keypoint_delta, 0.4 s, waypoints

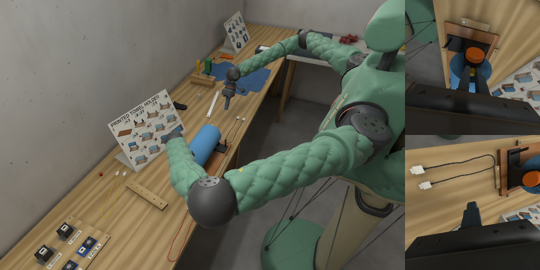R 145 975 1345, -18 91 -38, -38 -42 -82, 0. L -87 934 847, 15 94 30, -90 0 43, 12. Base. Camera 1098, 0 67 75, 100 1 0

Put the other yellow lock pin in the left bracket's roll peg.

R469499534522504505525506502 L498486498490499506510499497 B500500500
